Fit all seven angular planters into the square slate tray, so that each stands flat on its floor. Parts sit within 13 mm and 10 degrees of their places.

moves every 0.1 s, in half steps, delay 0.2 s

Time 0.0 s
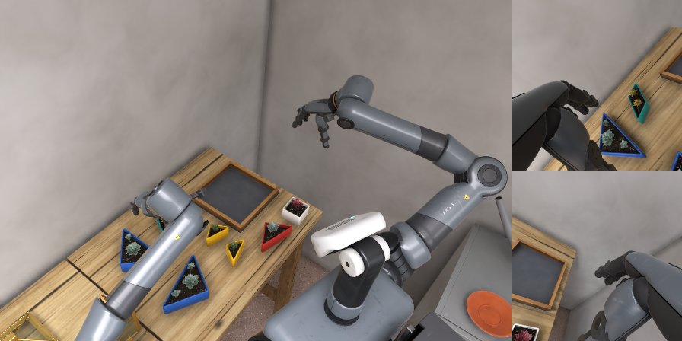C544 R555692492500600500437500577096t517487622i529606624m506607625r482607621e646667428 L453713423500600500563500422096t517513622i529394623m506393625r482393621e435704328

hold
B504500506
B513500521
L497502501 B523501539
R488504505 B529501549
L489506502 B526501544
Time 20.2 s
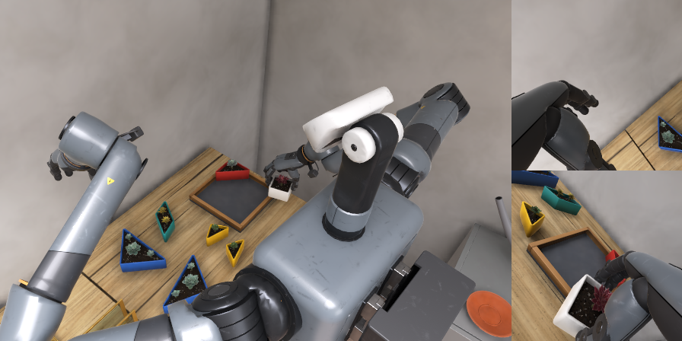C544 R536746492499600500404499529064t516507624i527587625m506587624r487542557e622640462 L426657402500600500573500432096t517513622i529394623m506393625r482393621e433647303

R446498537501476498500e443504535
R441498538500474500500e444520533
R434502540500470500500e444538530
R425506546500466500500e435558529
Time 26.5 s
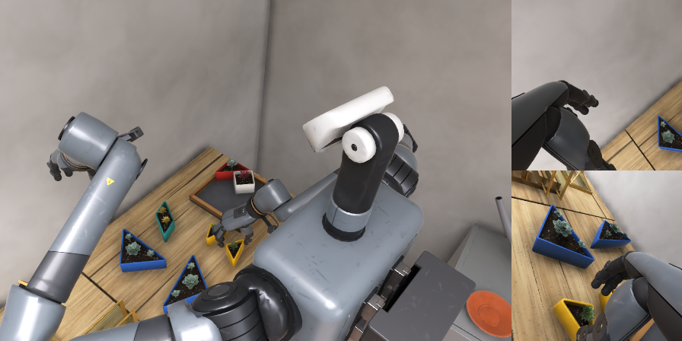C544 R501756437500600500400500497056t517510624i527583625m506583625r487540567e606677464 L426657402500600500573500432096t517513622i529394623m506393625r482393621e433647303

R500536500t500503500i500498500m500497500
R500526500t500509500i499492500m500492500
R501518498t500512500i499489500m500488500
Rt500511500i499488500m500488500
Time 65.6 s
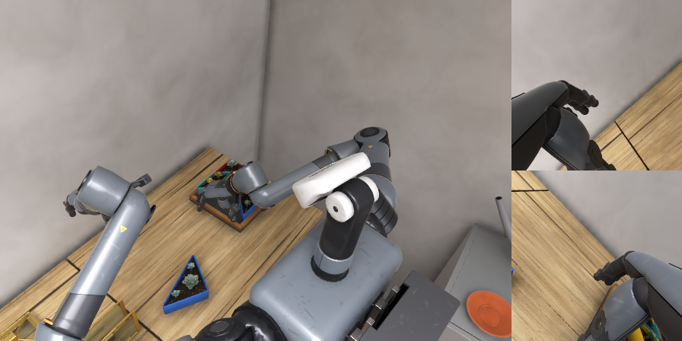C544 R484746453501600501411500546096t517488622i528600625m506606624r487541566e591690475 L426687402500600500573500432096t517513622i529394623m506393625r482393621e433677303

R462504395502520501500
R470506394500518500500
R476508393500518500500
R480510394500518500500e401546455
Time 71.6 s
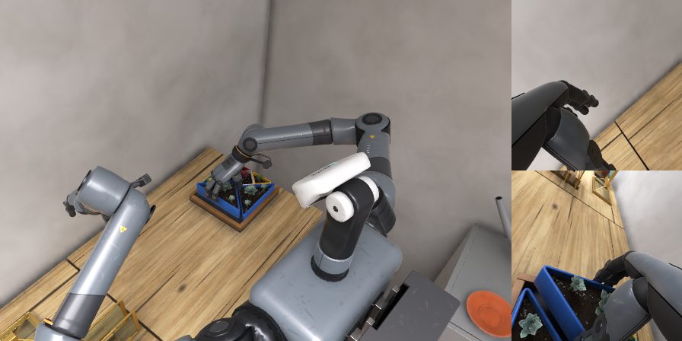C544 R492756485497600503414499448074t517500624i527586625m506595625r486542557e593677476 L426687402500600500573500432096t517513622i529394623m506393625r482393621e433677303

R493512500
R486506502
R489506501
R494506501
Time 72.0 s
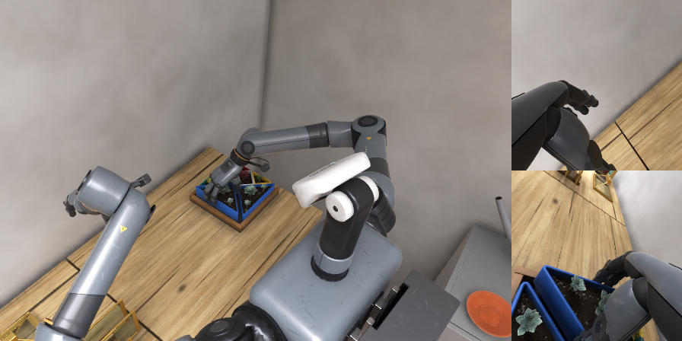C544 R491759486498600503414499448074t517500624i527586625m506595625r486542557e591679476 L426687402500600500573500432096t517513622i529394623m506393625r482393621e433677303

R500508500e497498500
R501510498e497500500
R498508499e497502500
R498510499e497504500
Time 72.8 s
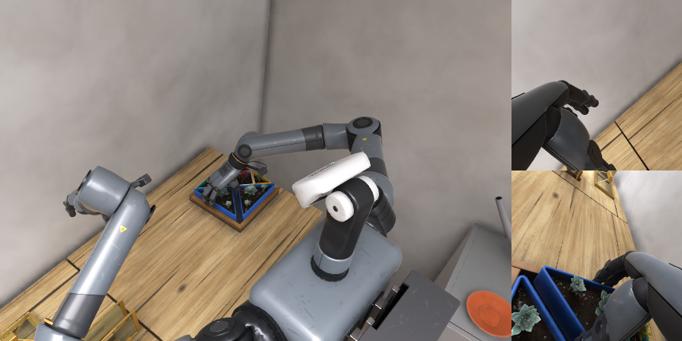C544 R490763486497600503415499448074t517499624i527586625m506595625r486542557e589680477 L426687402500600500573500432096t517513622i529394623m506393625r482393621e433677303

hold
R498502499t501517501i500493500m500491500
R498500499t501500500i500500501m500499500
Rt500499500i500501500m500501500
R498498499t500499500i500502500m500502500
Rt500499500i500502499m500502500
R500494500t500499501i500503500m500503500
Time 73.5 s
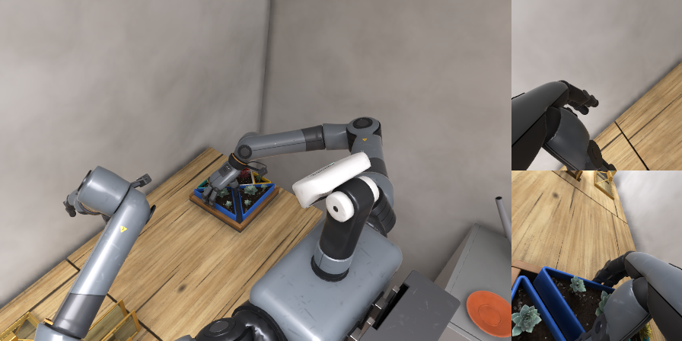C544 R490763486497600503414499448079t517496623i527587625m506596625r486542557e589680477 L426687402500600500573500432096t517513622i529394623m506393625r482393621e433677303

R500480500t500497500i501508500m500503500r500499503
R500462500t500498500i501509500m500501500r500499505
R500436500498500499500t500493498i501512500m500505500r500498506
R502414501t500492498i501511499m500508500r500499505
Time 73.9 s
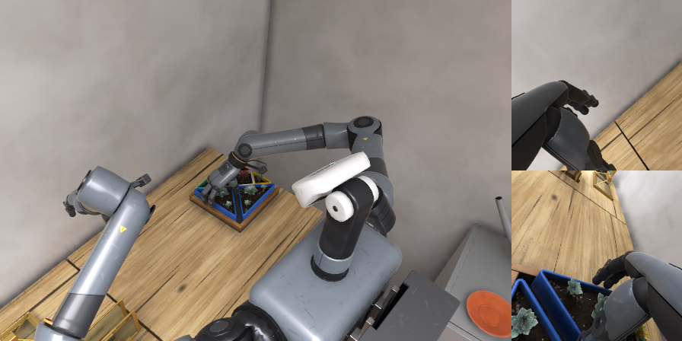C544 R490759486497600503415499448086t517494624i528595625m506599625r487541560e590679477 L426687402500600500573500432096t517513622i529394623m506393625r482393621e433677303

R505402504498500499500t500494499r500499504
R510400510i500503499r500500503e516456495
R517402518498500499500r500500502e518458493
R527408528e518466493
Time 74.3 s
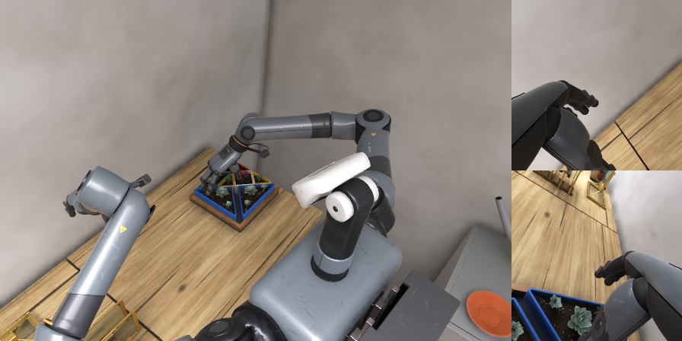C544 R491739487498600502414499448096t517486621i529605624m506606625r487540565e594670476 L426687402500600500573500432096t517513622i529394623m506393625r482393621e433677303

R540426543497500498500r500500501e523472490
R553444556
R561468565
R562488567
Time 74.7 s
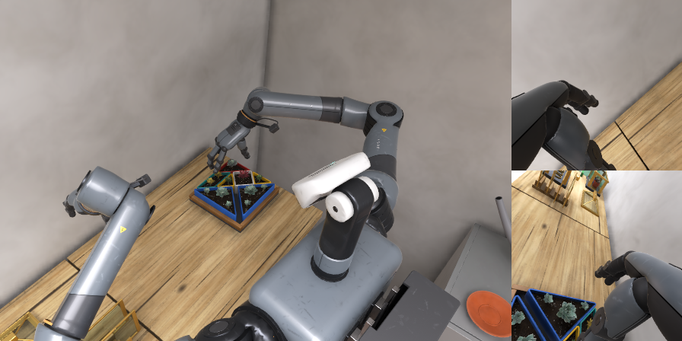C544 R499723495499600501414500448096t517487621i529605624m506607625r487540567e599664474 L426687402500600500573500432096t517513622i529394623m506393625r482393621e433677303

R551500555498500499500
R533502536
R517504518
hold
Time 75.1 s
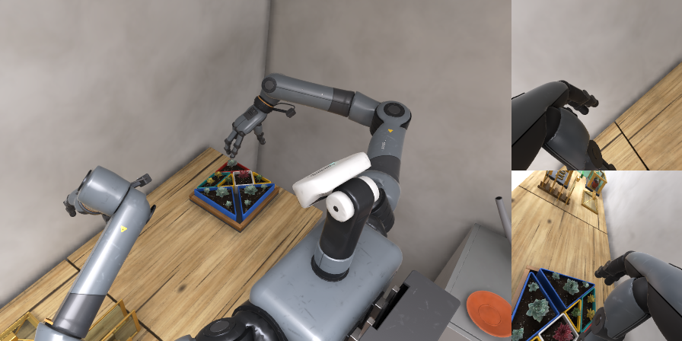C544 R510722507499600500414499448096t517487621i529605624m506607625r487540567e602664473 L426687402500600500573500432096t517513622i529394623m506393625r482393621e433677303

hold
hold
hold
hold
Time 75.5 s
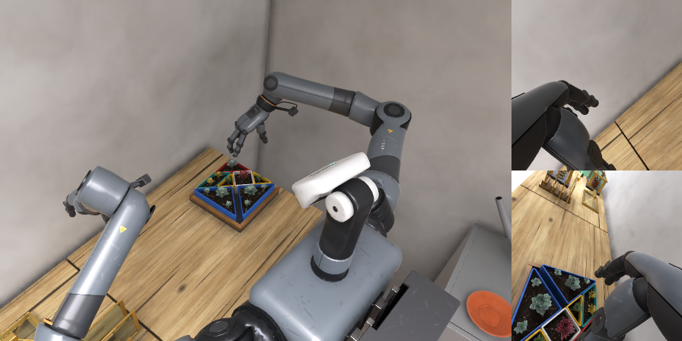C544 R511722508500600500414500448096t517487621i529605624m506607625r487540567e602664473 L426687402500600500573500432096t517513622i529394623m506393625r482393621e433677303

hold
hold
hold
hold
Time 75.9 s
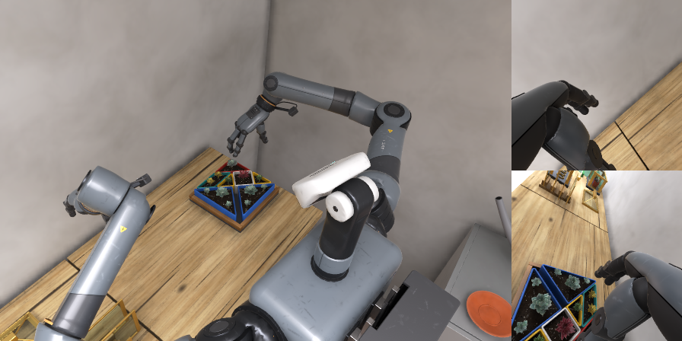C544 R510722508500600500414500448096t517487621i529605624m506607625r487540567e602664473 L426687402500600500573500432096t517513622i529394623m506393625r482393621e433677303

hold
hold
hold
hold
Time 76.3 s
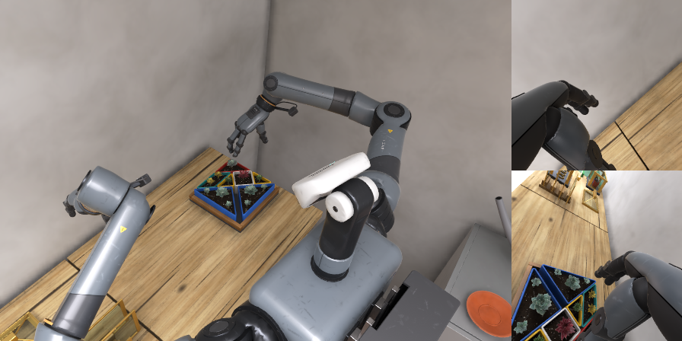C544 R510722508500600500414500448096t517487621i529605624m506607625r487540567e602664473 L426687402500600500573500432096t517513622i529394623m506393625r482393621e433677303

done
